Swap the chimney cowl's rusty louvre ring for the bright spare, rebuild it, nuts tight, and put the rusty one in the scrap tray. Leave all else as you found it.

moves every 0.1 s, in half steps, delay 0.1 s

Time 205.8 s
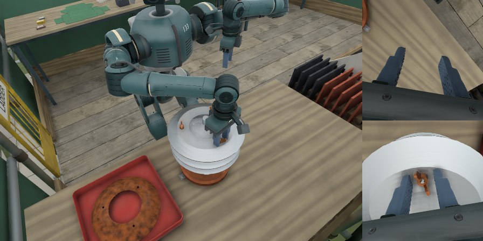C547 R527644358500600500425500434028e454590376 L545629451500600500543500590050e602591497

hold
hold
hold
R500500500500508500500
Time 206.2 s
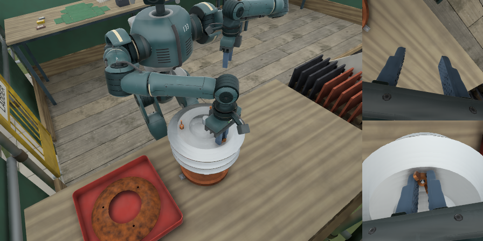C547 R527644358500600500425500434014e454590376 L545629451500600500543500590050e602591497

R500500500500542500500
R500500500500580498500
R500500500500598498500
R500500500500604500500
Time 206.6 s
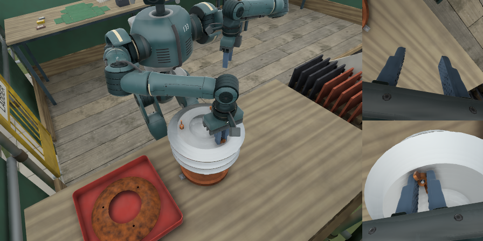C547 R527644358500600500406500467014e454589376 L545629451500600500543500590050e602591497

R500500500500604500500
R500500500500602500500e501488504
R500500500500602498500
R500500500500604498500
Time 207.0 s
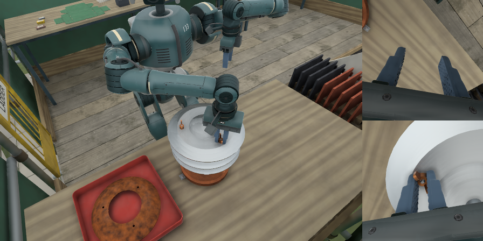C547 R527644358500600500409500541014e454587377 L545629451500600500543500590050e602591497

R500500500500604498500
R500500500500604500500e503484507
R500500500500604500500
R500500500500604500500
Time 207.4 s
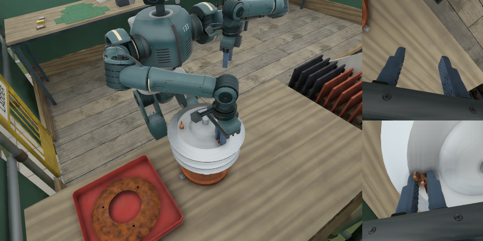C547 R527644358500600500463500593014e455585377 L544629451500600500543500590050e602591497

R500500500500604500500
R500500498500604500500
R500500498500604500500
R500500500500598500500e503484507
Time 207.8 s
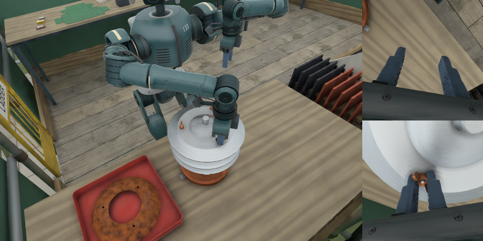C547 R527644358500600500536500593014e455583378 L544629451500600500543500590050e602591497

R500500500500564500500
R500500500500528500500
hold
hold
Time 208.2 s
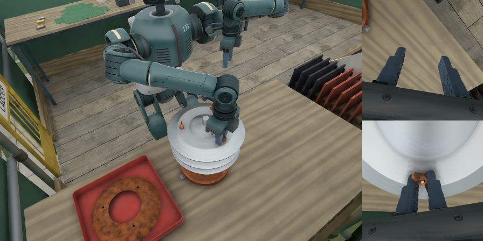C547 R527644358500600500567500574015e456581379 L544629451500600500543500590050e602590497

R500500500500548500500
R500500500500590500500
R500500500500610500500
R500500500500606500500
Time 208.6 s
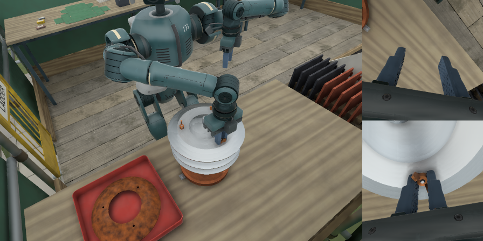C547 R527644358500600500590500543015e456580380 L545629451500600500543500590050e602591497

R500500500500570500500
R500500500500532500500
hold
hold
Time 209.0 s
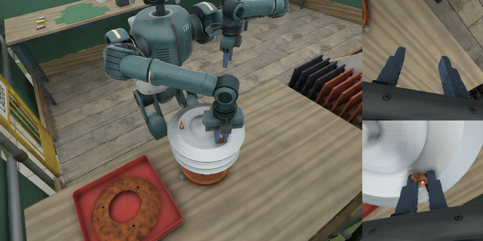C547 R527644358500600500600500507015e456578380 L545629451500600500543500590050e602591497

R500500500500552500500e504486509
R500500500500596500500
R500500500500614500500
R500500498500610500500e502496502
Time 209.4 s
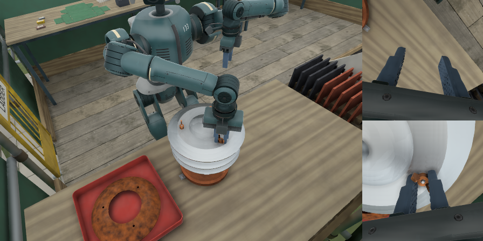C547 R527644358500600500595500468019e457576382 L544629451500600500543500590050e602591497

R500500498500576500500
hold
hold
hold
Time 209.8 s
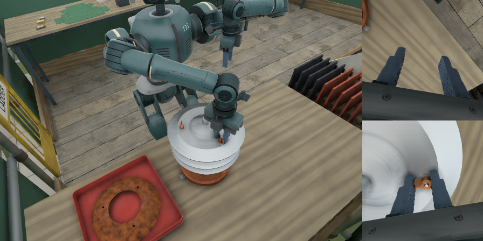C547 R528644360500600501576500435023e457576382 L545629452500600500543500590050e602590498

R497500483498508502513
hold
hold
hold
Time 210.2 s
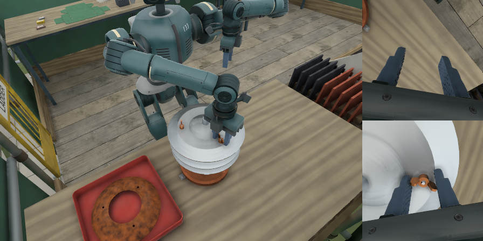C547 R528643358500600500574500432036e457576382 L545629451500600500543500590050e602590497

R500498502
R500488502
R500476500
R498456500500498500500 L500500500
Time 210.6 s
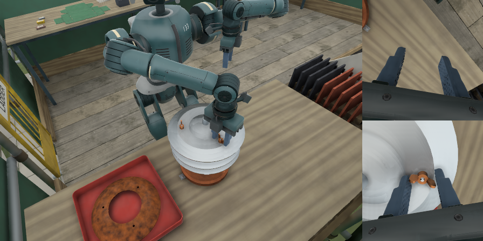C547 R527642357500600500573500432036e457575382 L545629451500600500543500590050e602590497

R491442502500496500514
R468444510500490500500
R438456517500484500500
R412468522500480500500
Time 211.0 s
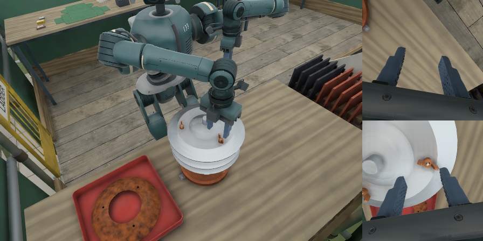C547 R523631359500600500577500436050e453571383 L545629451500600500543500590050e602591498

R400478524500478500500
R393488527500478500500
R391494528502476500500
R391498528502476500500
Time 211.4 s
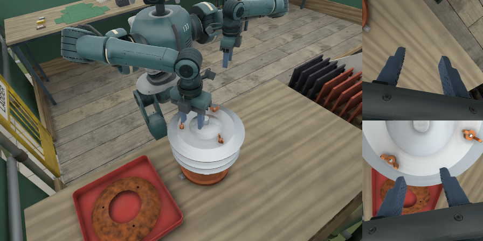C547 R501627364501600499586499449050e431565383 L545629451500600500543500590050e602591498

R391500526500478502500
R391502528500478502500
R391502528502476502500
R393504527502476502500
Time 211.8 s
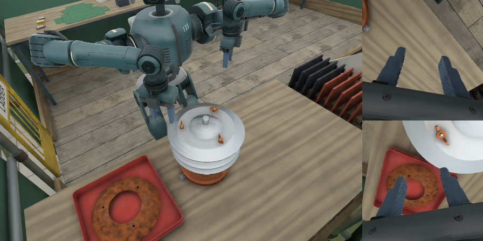C547 R478626370501600499593499464050e407569385 L545629451500600500543500590050e602591498

R391506526502476500500e397570525
R391508526500478500500e400584532
R391510526500478502500
R397508525500478502500
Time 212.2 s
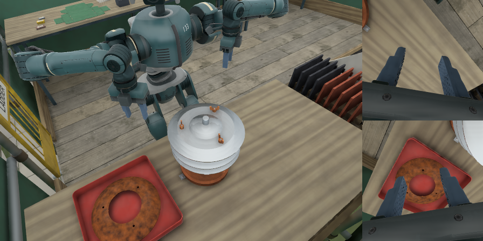C547 R455628375501600500598499481050e384583391 L544629451500600500543500590050e602591498

R406508521502480502500
R430508517502486502500
R453504511502490502500
R477502506
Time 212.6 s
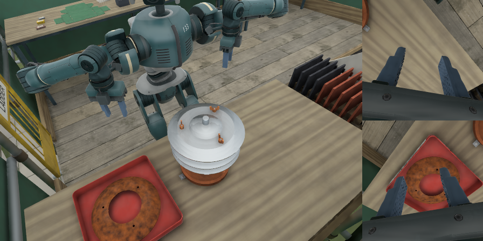C547 R438629380501600500600499493050e371601400 L544629451500600500543500590050e602591498

hold
hold
hold
hold
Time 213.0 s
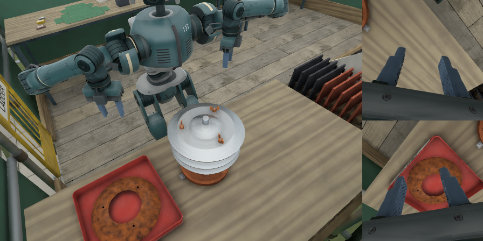C547 R436629380500600500600500495050e369604401 L545629451500600500543500590050e602591498

hold
hold
hold
hold
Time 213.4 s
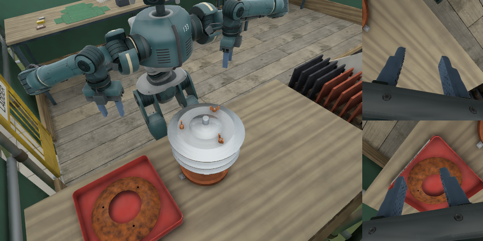C547 R436629380500600500600500495050e369604401 L545629451500600500543500590050e602591498

hold
hold
hold
hold
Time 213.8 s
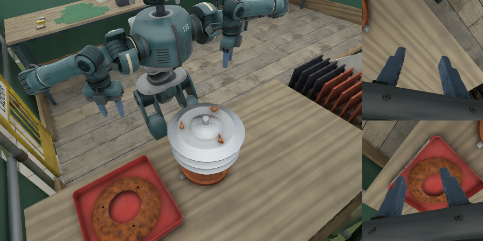C547 R436629380500600500600500495050e369604401 L545629451500600500543500590050e602591498

done
